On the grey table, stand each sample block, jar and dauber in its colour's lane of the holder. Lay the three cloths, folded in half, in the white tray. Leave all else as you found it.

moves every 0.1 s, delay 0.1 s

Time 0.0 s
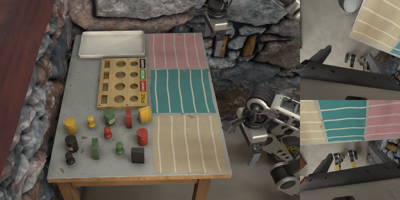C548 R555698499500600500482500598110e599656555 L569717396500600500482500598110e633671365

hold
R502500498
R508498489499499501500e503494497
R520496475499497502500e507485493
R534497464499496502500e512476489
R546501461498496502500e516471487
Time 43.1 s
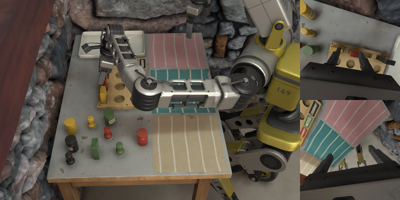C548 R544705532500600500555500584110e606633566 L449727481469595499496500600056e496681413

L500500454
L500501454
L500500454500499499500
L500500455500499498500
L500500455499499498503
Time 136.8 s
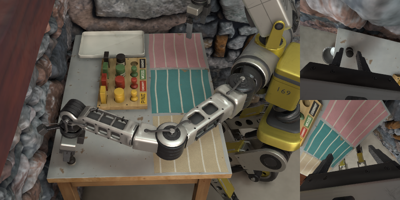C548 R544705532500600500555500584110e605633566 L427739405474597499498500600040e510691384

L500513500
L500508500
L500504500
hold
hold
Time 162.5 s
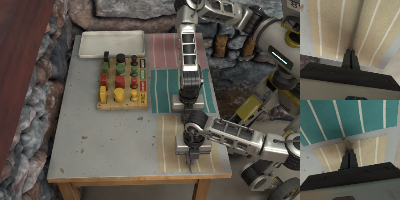C548 R530750449500600500600500502002e532663513 L531751404499600499600501502003e598696379

L500505500
hold
L500506500
R499504501
hold
hold
R499505500
hold
hold
hold
hold
hold
hold
hold
R499504500
hold
hold
R499505500 L500505500
hold
hold
L500506500
hold
hold
hold
hold
R499504500
hold
hold
R499505500
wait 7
R499504500
hold
hold
R499505500 L500505500
hold
hold
hold
R499503500 L500503500
R499500500 L500501500
R499494500 L501495500
R500488500 L501488500
R500482500 L500481499
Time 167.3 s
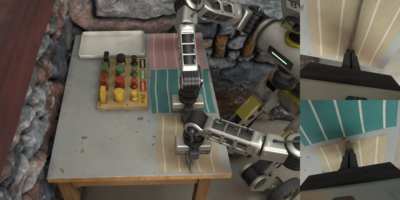C548 R530749449500600500600500502002e532662514 L531749404500600500600500502003e598695378

R500478501 L500478500
R500472500 L500473500
R500468500 L500469500
R500467500 L500467500
R500468500 L500467500
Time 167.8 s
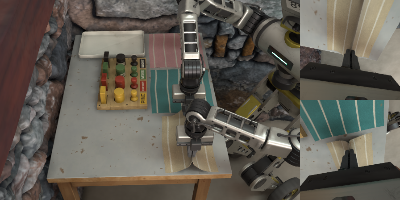C548 R530734449500600500600500502002e534655517 L531734404500600500600500502003e598688379

R502469499e508486504 L500468498e499482503
R505471497500502500500e509486501 L501471496500502500500e500482502
R511476491500505500500e509488494 L503476491500505500500
R516482485500508500500 L504481486500508500500
R520485482500510500500 L505485483500510500500
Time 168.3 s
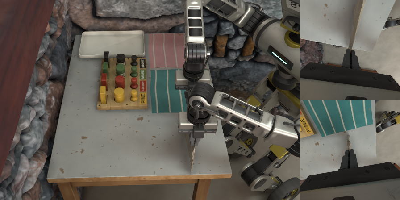C548 R534718446500600500600500497002e539648516 L532719401500600500600500497003e599680379

R522486481500511500500 L506486482500511500500
R523486481500511500500 L506486483500511500500
R522486480500511499500 L506486483500511500500e507489496
R522486480500511499500 L506486483500510500500e507485497
R522486479500511500500 L506486484500510500500e507488497
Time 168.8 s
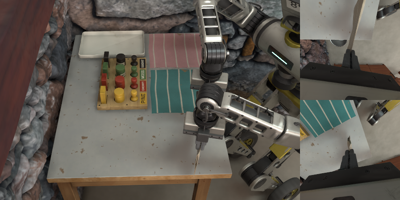C548 R546710435500600500597500476002e546644505 L535711392500600500597500476003e603675377

R522486479500510500500 L506486484500511500500e507492497
R522486479500510500500 L506486485500511500500e506490498
R520488481500510500500 L505488487499509500500e506489499
R516490484500508500500 L505489488499508500500e506491499
R512492487499506500500 L504492491500507500500e504495499
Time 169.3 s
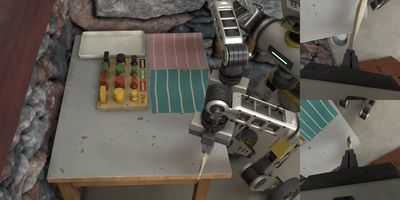C548 R557703424500600501591500458002e555642495 L538703384500600500591500458003e607670376

R510493490499505500500 L503494493500505500500
R507495493500503500500 L502496495500503500500
R503498496500502500500 L501497497
R501500498
hold
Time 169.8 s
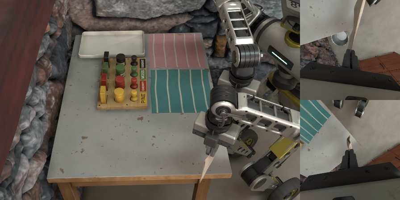C548 R561700420500600500588500452002e558642492 L539700380500600500588500452003e608669375

hold
hold
L500500500500501500500
hold
hold
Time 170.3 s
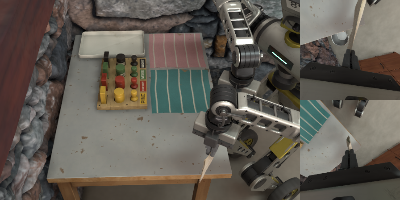C548 R561700420500600500588500452002e558642492 L539700381500600500588500452003e608669375

hold
hold
hold
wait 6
B501500497
B501500490
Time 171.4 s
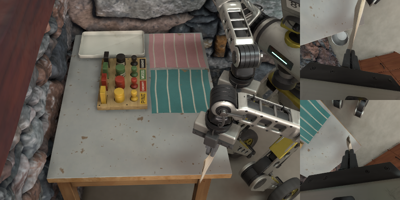C548 R561700420500600500588500452002e558642492 L539700381500600500588500452003e607669375

B500500481
B500500472
R500500501 L499500501 B500500463
B500500455
B500500448
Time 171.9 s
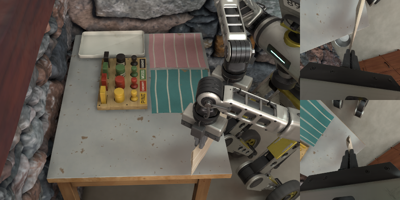C548 R554700428500600500582500443002e559642501 L529701391500600500582500443003e594669380

L500500501 B500500441
R500500501 B500500435
R500500501500501500500 B500500430
B500500427
B500500424
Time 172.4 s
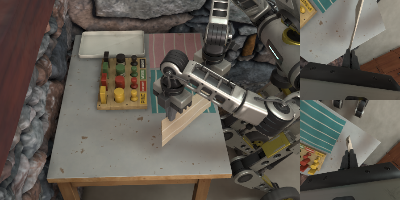C548 R542700450500600500566500425002e565641520 L509701420500600500566500425003e568669394

B500500421
B500500420
B500500420
B500500421
B500500424
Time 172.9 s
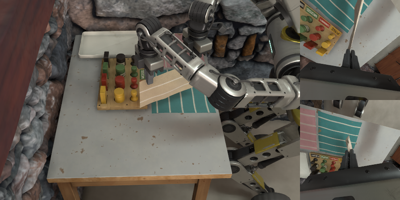C548 R535700479500600500540500408002e579641540 L494701461500600500540500408003e543669418

B500500427
B500500431
B500500436
B500500442
B500500449
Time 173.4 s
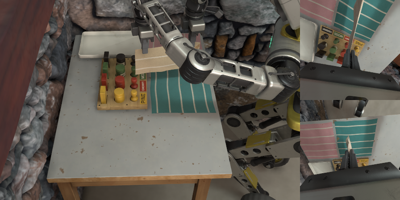C548 R537700506500600500514500401002e594641552 L493701499500600500514500401003e529669444

B500500457
B500500465
B500500473
R500500499 L499500499 B500500482
B500500491
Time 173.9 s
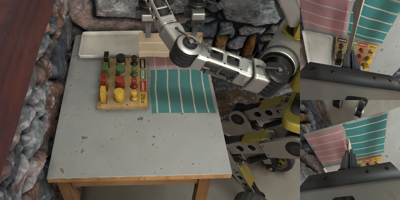C548 R541700519500600500500500400002e603641557 L496701519500600500500500400003e524669458

L499500498
L500500499 B501500500
B502500500
R500500500 B504500500
B505500500
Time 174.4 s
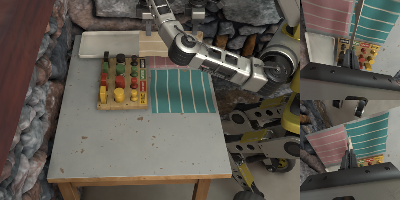C548 R540700520500600500499500400002e602641557 L495701520500600500499500400003e523669458

B505500500
B506500500
B507500500
B508500500
B509500500
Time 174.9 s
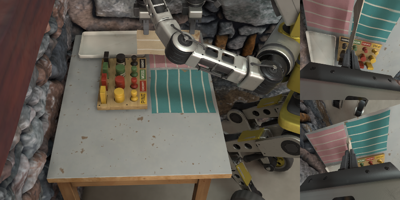C548 R537700522500600500499500400002e599641559 L493701522500600500499500400003e520669460

B510500500
B510500500
B510500500
B510500500
B510500500
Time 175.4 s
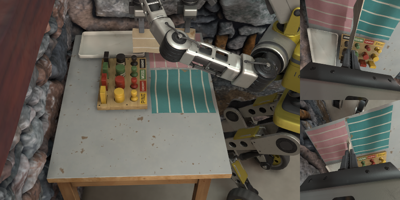C548 R533700525500600500499500400002e594641562 L488701525500600500499500400003e515669463

B510500500
B510500500
B510500500
B510500500
B510500500
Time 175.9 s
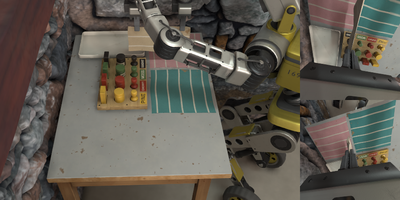C548 R528700528500600500499500400002e590641565 L483701528500600500499500400003e511669466

B509500499
B507500499
B506500500
B506500501
B505500500
